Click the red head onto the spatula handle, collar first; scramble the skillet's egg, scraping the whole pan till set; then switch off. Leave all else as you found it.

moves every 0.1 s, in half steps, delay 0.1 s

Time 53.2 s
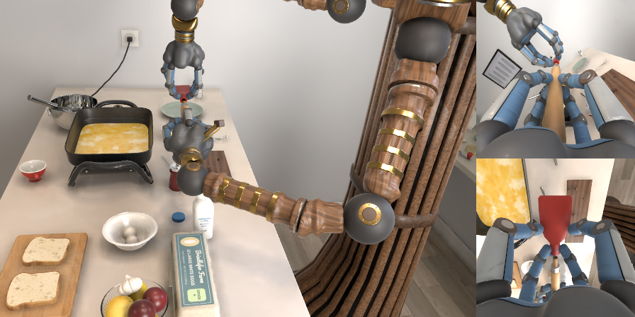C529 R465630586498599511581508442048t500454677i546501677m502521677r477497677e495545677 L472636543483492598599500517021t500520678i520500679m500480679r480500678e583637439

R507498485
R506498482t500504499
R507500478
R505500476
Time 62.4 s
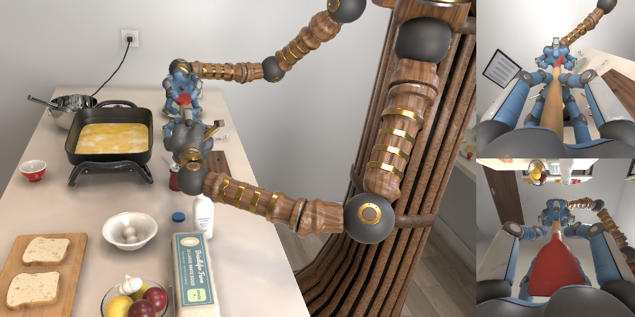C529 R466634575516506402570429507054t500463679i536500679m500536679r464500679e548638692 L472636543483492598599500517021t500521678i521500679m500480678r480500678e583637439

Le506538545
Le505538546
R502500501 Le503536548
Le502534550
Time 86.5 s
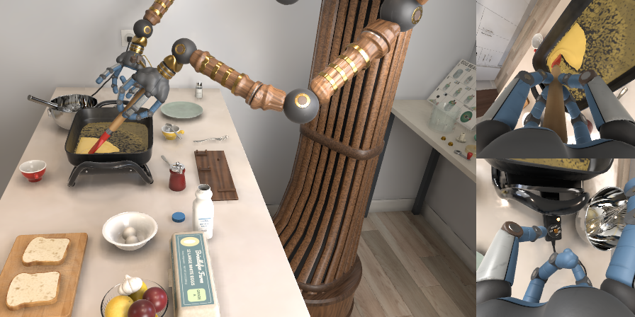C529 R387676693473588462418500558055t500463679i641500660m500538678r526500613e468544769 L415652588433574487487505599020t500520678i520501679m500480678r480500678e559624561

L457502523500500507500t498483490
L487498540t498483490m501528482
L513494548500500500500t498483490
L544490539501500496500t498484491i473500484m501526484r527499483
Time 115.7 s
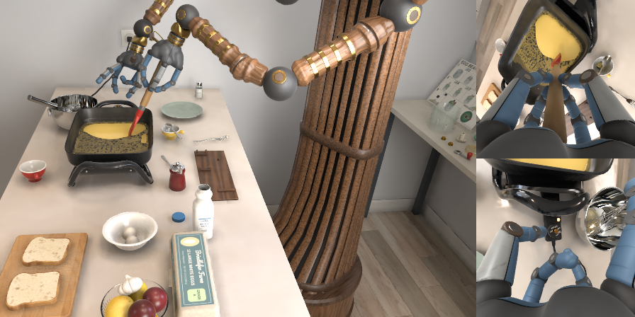C529 R388676693473588462418500558055t500463679i641500660m500538678r526500613e468543769 L430644631453588492490503599020t500521678i521501679m500480678r481500678e544614580

L419536483495500529500t498482489e500506510
L409526483495500524500t498482490r529500481e483484519
L412516483497502518500t498482490e475474526
L425510490499502512500t498482489e473468532
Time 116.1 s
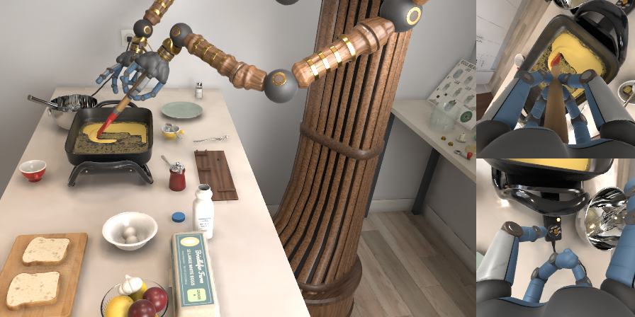C529 R387676693473588462418500558055t500463679i641500660m500538678r526500613e468544769 L411651627437577489489505599020t500521678i521501679m500481678r481500678e544617581

L447506510498500509500t498482489e471470541
L468500531500500507500t498482489e476476545
L497496543502500501500t498482489e485486536
L526490545501500498500t498482489e494496521
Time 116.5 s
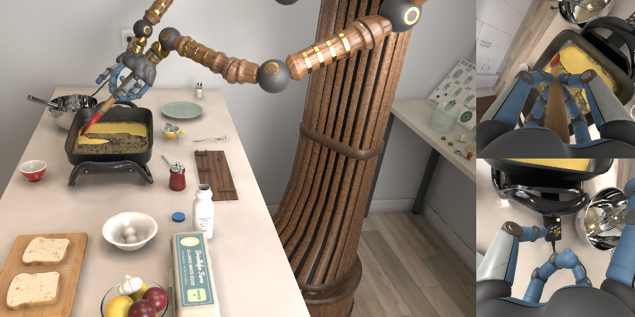C529 R387676693473588462418500558055t500463679i641500660m500538678r526500613e468543769 L400652631433574489489505599020t500521678i521501679m500481678r481500678e539611589

L556488533502502494500t498485492i477499487m499521488r524500486
L578484520503500490500t498487493i479499489m500519490r521500488
L593480513504500485500t498485491i476500486m500522487r526500483
L587478514502500484500t498483490i473500484m500525485r529500481e511512486
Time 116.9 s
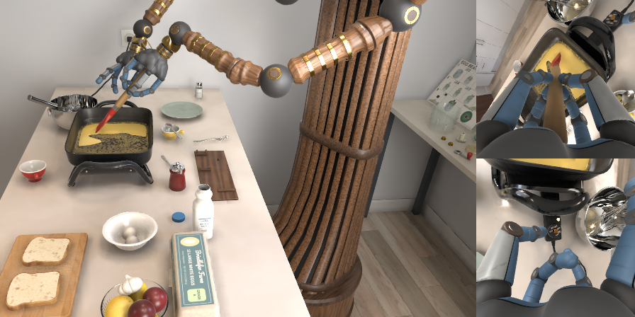C529 R387676693473588462418500558055t500463679i641500660m500538678r526500613e468543769 L413650638438578490489504599021t500521678i521501679m500480678r481500678e542615588

L551486509501500488500t498482489i471500482m499526483r530500480
L516494502t498482489
Lt498482489
Lt498482489m499526484r529500481
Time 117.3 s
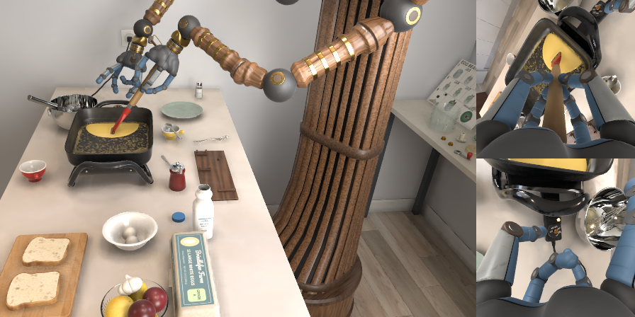C529 R388676693473588462418500558055t500463679i641500660m500538678r526500613e468544769 L422648639442581491490504599020t500520678i521501679m501481678r481500678e544617585

Lt498482489
Lt498482489
Lt498482490
Lt498482490
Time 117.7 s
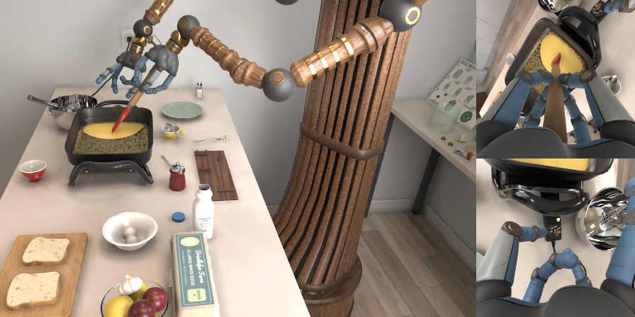C529 R387676693473588462418500558055t500463679i641500660m500538678r526500613e468543769 L422648639443581491490504599020t500520678i521501679m500481678r481500678e544617585

Lt498482490
Lt498482489
Lt498482489
Lt498482489
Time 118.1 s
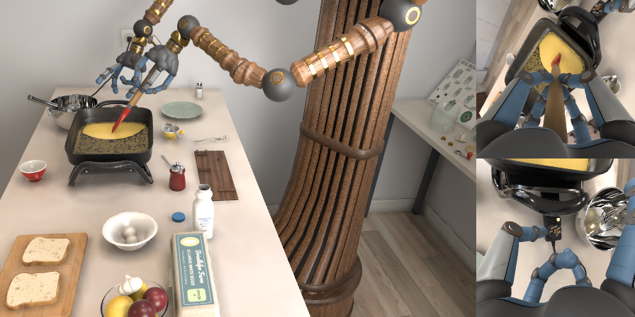C529 R387676693473588462418500558055t500463679i641500660m500538678r526500613e468544769 L422648639443581491490504599020t500521678i521501679m500481678r481500678e544617585

Lt498482489
L513492503500500493500t498482489
L540476508503500480500t498482489
L555464510507500468500t498482490
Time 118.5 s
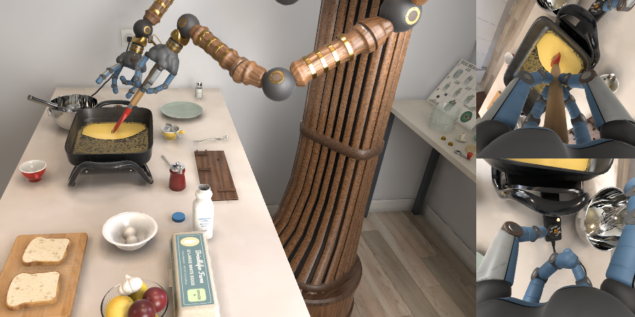C529 R387676693473588462418500558055t500463679i641500660m500538678r526500613e468544769 L424647640446584491490504599020t500521678i521501679m500481678r481500678e543617585

L548464507506500462500t498482489
L529468512507500465500t498482489
L508478529505500474500t498482489
L495488539t498482489e471456544
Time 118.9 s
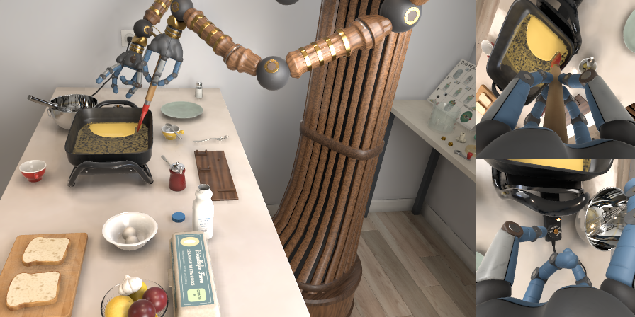C529 R388676693473588462418500558055t500463679i641500660m500538678r526500613e468543769 L432641643468595496491501600020t500521678i521501679m500481678r481500678e538609589

L494492544498500506500t498482489e486482527
L493500535497500520500t498482489
L486516515495500529500t498482489
L475530496494500531500t498482489
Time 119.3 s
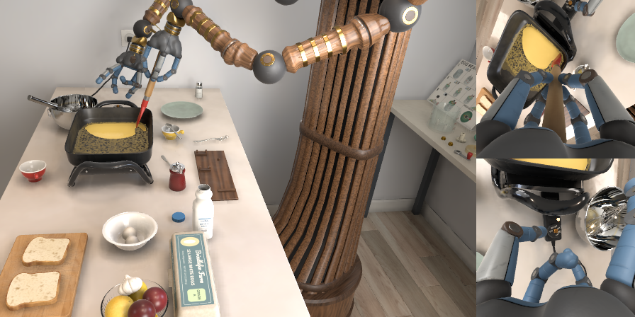C529 R387676693473588462418500558055t500463679i641500660m500538678r526500613e468543769 L429641651462592494491502600020t500520678i521501679m500481678r481500678e535606594

L460536490494500534500t498482489i471499482
L446536489494500531500t498482489
L430530486496500525500t498482489e499498512
L423522486497500520500t498482489e488482519
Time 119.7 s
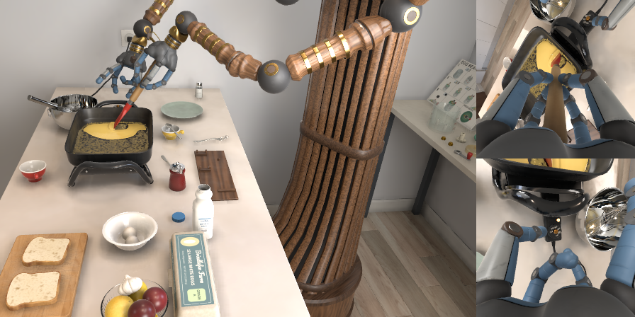C529 R388676693473588462418500558055t500463679i641500660m500538678r526500613e468543768 L418648649443582490490504599020t500520678i520501679m500481678r481500678e540613593

L427514484498500516500t498482489e482476527
L441510485499502512500t498482489e482476527
L460504490500502507500t498482489
L483500492t498482489
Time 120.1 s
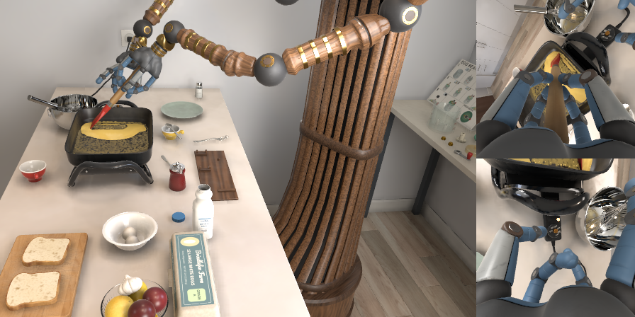C529 R387676693473588462418500558055t500463679i641500660m500538678r526500613e468543769 L402652646435575489489505599020t500520678i520501679m500481678r481500678e537609597

L505502496t498482489
L525500504501500498500t498482489
L550492508502500494500t498486493i477500487m500520489r523500486
L571484512502500491500t498487493i478500488m500519490r522500487
